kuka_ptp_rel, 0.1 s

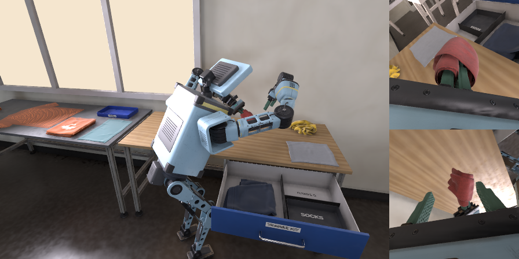R joints 127 24 -70 74 113 -103 128, 536 -82 511, -15 36 -92, -93 -38 1, 80. L joints 153 45 -133 128 -144 1 -151, 465 46 412, 31 -84 -45, -85 -3 -52, 4. Torso joints 395. Base. Camera -472 -1144 1031, 36 82 -44, 91 -42 -3

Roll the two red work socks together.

L: PTP_REL {A1 -1.47, A2 0.53, A3 1.28, A4 -0.27, A5 4.83, A6 -0.09, A7 4.94}
L: GRIP(0.4)
